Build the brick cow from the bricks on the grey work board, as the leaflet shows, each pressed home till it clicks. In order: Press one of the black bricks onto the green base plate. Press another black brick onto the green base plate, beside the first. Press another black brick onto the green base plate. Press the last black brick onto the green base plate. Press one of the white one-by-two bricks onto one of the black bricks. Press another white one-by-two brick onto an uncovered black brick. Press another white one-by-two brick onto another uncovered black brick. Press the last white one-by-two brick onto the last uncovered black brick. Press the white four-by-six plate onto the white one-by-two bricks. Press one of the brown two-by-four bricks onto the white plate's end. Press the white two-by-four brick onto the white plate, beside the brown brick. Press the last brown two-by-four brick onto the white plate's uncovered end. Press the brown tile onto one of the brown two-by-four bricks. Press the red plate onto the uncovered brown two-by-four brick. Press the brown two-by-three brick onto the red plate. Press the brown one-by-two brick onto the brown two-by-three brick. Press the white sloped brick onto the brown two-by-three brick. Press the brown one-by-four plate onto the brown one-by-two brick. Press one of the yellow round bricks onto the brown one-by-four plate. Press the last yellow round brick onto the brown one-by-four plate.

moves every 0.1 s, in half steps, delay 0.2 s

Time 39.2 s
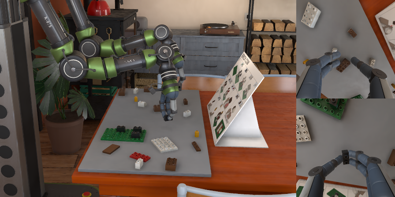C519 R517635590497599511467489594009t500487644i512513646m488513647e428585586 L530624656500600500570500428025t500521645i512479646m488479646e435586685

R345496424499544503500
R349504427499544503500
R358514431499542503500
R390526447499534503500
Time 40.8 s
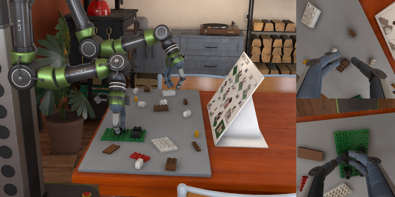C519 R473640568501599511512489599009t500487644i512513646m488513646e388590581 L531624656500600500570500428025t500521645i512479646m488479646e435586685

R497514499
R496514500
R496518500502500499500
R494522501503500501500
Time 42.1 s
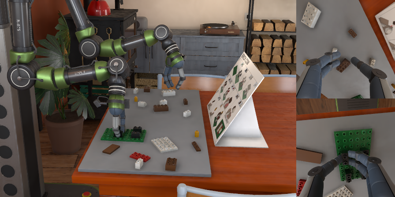C519 R473642568502599513511487599009t500486644i512512645m488512645e388590581 L531624656500600500570500428025t500521645i512479646m488479646e436586685

R498488501
hold
hold
hold
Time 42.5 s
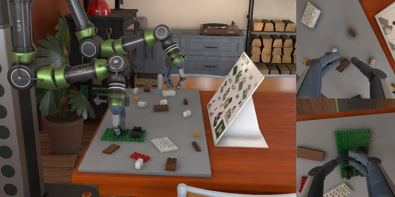C519 R473640568502599513511487599009t500486644i512513646m488512646e388591581 L531624656500600500570500428025t500521645i512479646m488479646e435586685

hold
Rt500528484i500477489
hold
hold
R500504504505500502500
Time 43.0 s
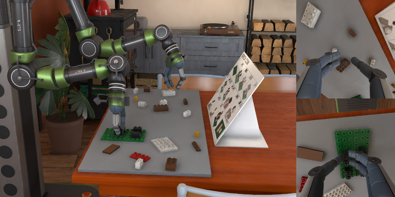C519 R473640568502599512511487599009t500486644i512513646m488512646e388590581 L531624656500600500570500428025t500521645i512479646m488479646e435586685

R502508508508500503500
R503510507508500503500
R502510504
R501510502
R498512501
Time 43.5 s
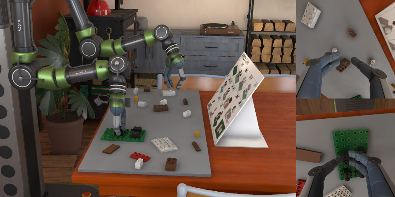C519 R473641569501599516511484598009t500486644i512513646m488512646e389591581 L531624656500600500570500428025t500521645i512479646m488479646e435586685

R496516500502500499500
R495522498
R493524499504500500500t500527486i500476488m500475488
R493526499t500527485i500476489m500476489
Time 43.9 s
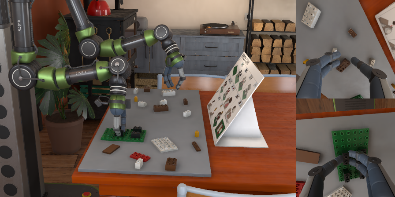C519 R473642569501599517511483598009t500488643i512514646m488513646e389590581 L530624656500600500570500428025t500521645i512479646m488479646e435586685

R493526499
R493526499
hold
hold
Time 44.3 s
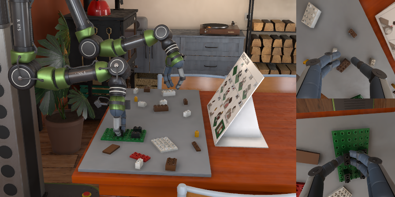C519 R473642569502598518511482598008t500489642i512515646m488515646e389590581 L530624656500600500570500428025t500521645i512479646m488479646e435586685

hold
R496502500
R498484501500500500500
R500482500
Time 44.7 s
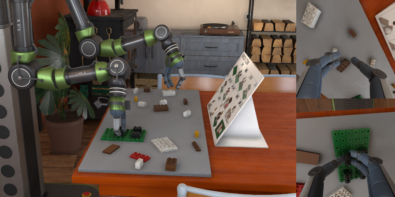C519 R473643569502598518511482598008t500491641i512516646m488516647e389590581 L530624656500600500570500428025t500521645i512479646m488479646e436586685

R500482500
R498488501
hold
hold
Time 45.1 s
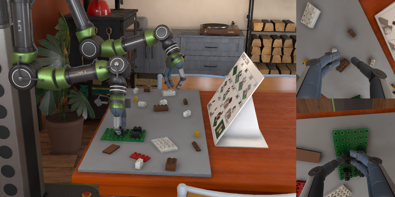C519 R473641568502598518511481598009t500490642i512516647m488515647e389591581 L531624656500600500570500428025t500521645i512479646m488479646e436586685

hold
R498504496508500498500
R497506493517500498500
R495508494517500498500
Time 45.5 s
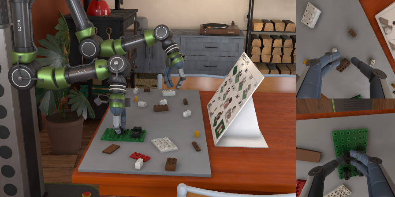C519 R473640569502598518511482598009t500490642i512516647m488515647e388591581 L531624656500600500570500428025t500521645i512479646m488479646e435586685

R496508495
R497510499
R497512499
R496516500502500499500
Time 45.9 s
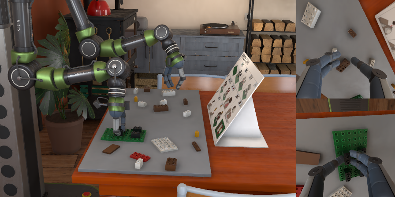C519 R473642568502597526511474596009t500490642i512516647m488515647e388591582 L531624656500600500570500428025t500521645i512479646m488479646e435586685

R496518500
R493520499
R493518499502500499500
R493518499
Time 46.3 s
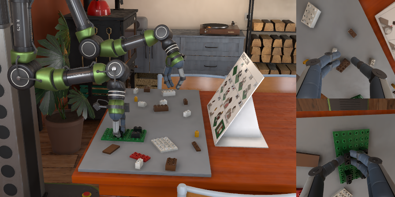C519 R473643568503596527511473596008t500490642i512516647m488516647e388590582 L531624656500600500570500428025t500521645i512479646m488479646e435586685

hold
hold
hold
R496508502t500512495i500486495m500485495 L506506481501498502500
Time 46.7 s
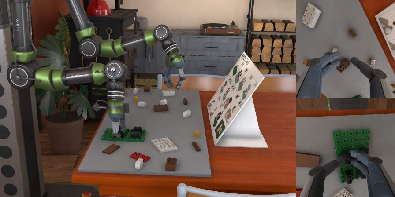C519 R473644567504596528510472595008t500491641i512517647m488516647e388590582 L530624656500600500570500428025t500521645i512479646m488479646e435586685

R500500500500500500500t500499500i500499500m500499500 L514514460504498503500
R500498500t500498500i500501500m500501500 L529530422505496506500
Rt500497500i500502500m500502500 L542540390508494507500
Rt500496500i500503499m500503499 L549550367509494509500
R500494500t500496501 L551550362511494508500
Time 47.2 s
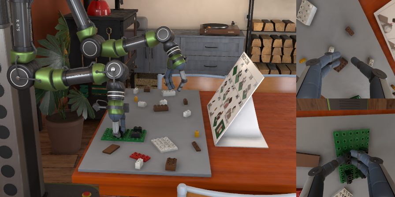C519 R473643567504596528510472595011t500490641i512519648m488518648e388591582 L532626651498600501571502429025t500521645i512479646m488479646e438585683

R498478501t500496501i500502500 L541542382508494507500
R498458496497500499500t500496501m500501500 L529532413
R493432472492502502500t500497502m500501500 L516518450
R489418441485504501500t500495503
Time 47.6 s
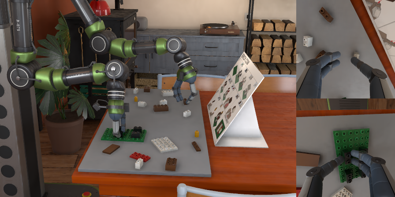C519 R473643567504596528510472595017t500487641i512521647m488521647e388590582 L540634631492599507573510432025t500521645i512479646m488479646e452577672

R484422399478506504500t500495503i500499500
R482438367471508505500t500495502
R481454347468508507500 L500498500500500500500
R480464345468508507500m500499500
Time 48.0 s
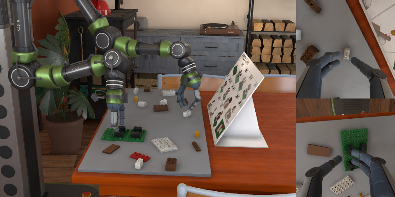C519 R472632560504598522512478597023t500482644i512522647m488522647e389591582 L543637624492599508573511433025t500521645i512479646m488479646e456573668

R482472371472506507500
R485480405479504503500
R489488445486502503500
hold
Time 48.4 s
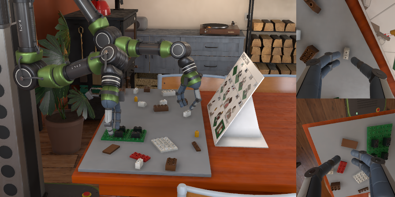C519 R469625536501600506517494598025t500479645i512521647m488521647e394591582 L543637624491599508573511433025t500521645i512479646m488479646e456573668

R497496490t500499501 L496500502
hold
hold
L498498501
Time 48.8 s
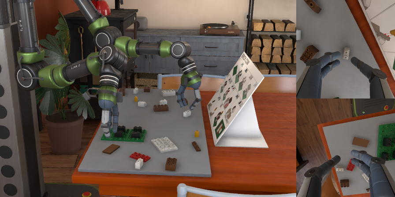C519 R468624529500600500517500598025t500478645i512521647m488521647e395591581 L543637624492599508573511433025t500521645i512479646m488479646e456573668

hold
hold
R497498504 L499498503
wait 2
L499498503
hold
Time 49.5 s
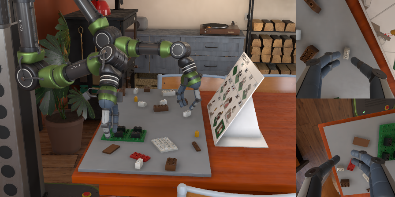C519 R468624529500600500517500598026t500478646i512521647m488521647e395591581 L543637624491599508573511433025t500521645i512479646m488479646e456573668

hold
L499510503500502500500
L498522505500504500500
L498532505
L497532504
L498526501
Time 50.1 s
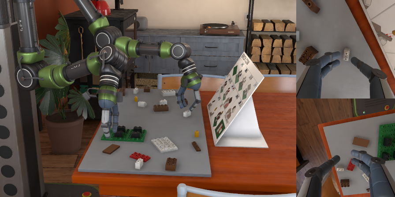C519 R468624529500600500517500598026t500478646i512521647m488521647e395591581 L543639625491599508572512432025t500521645i512479646m488479646e456573668

L498516501
hold
hold
hold
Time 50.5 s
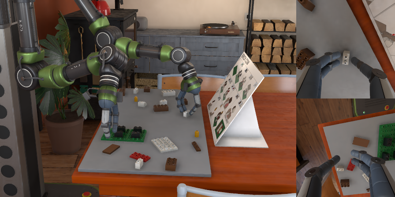C519 R468624529500600500517500598026t500478646i512521647m488521647e395591581 L543643625491599508572512432025t500521645i512479646m488479646e457573668

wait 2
L498500501500502500500t500496500i500505500m500505500
L498502501
Lt500496500i500505500
Lt500496500i500505500m500505500
Lt500496500i500505500m500505500
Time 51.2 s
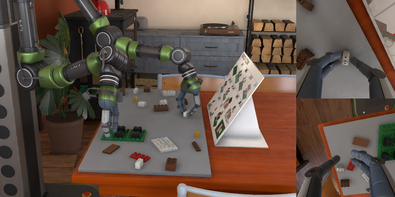C519 R468624529500600500517500598026t500478646i512521647m488521647e395591581 L543643625492599508572512431019t500519645i512482647m488482646e457573668

L496496502t500496500i500505500m500505500
L492482497500504500500t500496499i500504499m500504499
L483468488500510500500t500484493i500512495m500512495
L454460460499524498500t500474485i500520490m500520490
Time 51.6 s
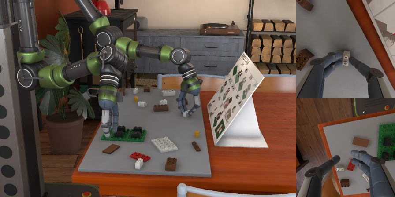C519 R468624529500600500517500598026t500478646i512521647m488521647e395591581 L543643625492599508571512431013t500516646i512486647m488486647e457573668

L421464434497540499500t500471482i500523488m500523488
L392472410500552500500t500472484i500524488
L380478398500560500500m500524488
L375482394500562500500
